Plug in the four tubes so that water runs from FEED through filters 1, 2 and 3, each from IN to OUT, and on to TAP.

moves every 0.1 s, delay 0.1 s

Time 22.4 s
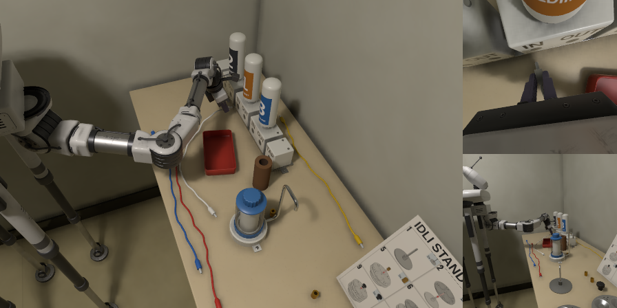C550 R500731503530595513539500408013e457684410

hold
hold
R501499500500501500500
R503500499
R505500499500502499500
R506500499
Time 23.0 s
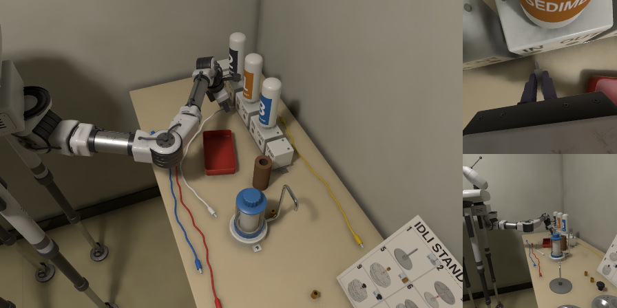C550 R501731503530594513538500407013e457684411

R506500501
R506500502
R506500503
R506500502
R506500502
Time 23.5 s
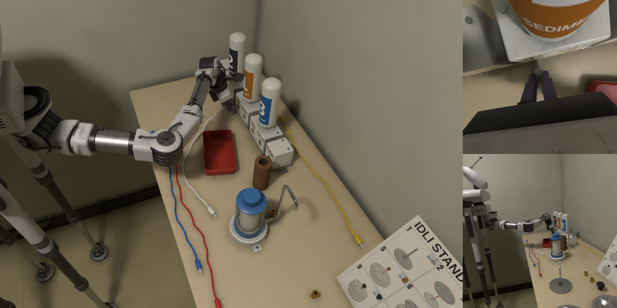C550 R504731504531594512537500407013e458684412

R505500502
R506499503
R506500503
R507501503
R508501503
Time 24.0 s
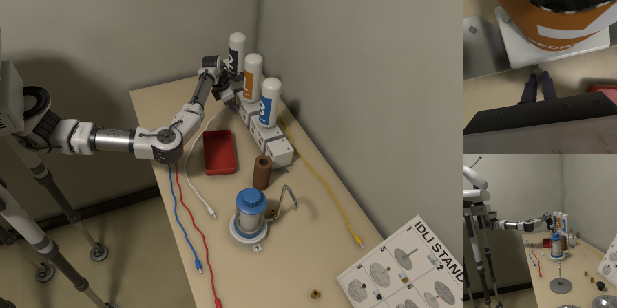C550 R506731505531594512537500407013e458684414

R510502503e500497502
R509502503501500498500
R511502503
R513502503502501496500
R515503503
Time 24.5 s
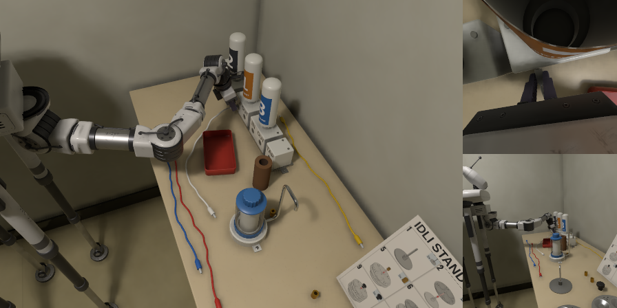C550 R507730505530595512537500407013e458683415

R517503503
R517503503501501496500
R518503503
R520503503
R501503500500500500500
